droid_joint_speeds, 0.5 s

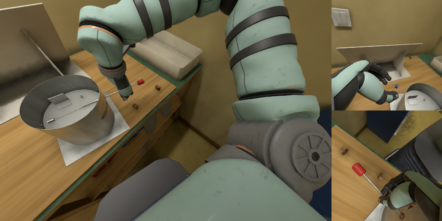R joints 123 53 -98 114 -95 82 50, 461 -79 108, 62 8 -78, -77 -9 -63, 1, tips 13 33 104, 18 47 104, 3 47 104. L joints 120 111 -84 129 121 -59 103, 455 233 284, 11 -74 -66, -93 -31 20, 27, tips 12 -20 105, 17 -59 105, 3 -59 105. Torso joints 182. Base. Head -32 49. Camera 162 -41 433, 39 -35 -85, -52 -84 11

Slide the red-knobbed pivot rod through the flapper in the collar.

[0.03, -0.19, 0.01, -0.10, 0.04, -0.03, 0.10, 1.00, 0.000, 0.000, 0.000, 0.000, 0.000, 0.000, 0.000, 0.000, 0.000, -0.01, 0.00, -0.01, 0.00, -0.01, 0.01, 0.00, 0.67, 0.000, 0.000, 0.000, 0.000, 0.000, 0.000, 0.000, 0.000, 0.000, 0.002, 0.000, 0.000, 0.000, 0.00, 0.00]
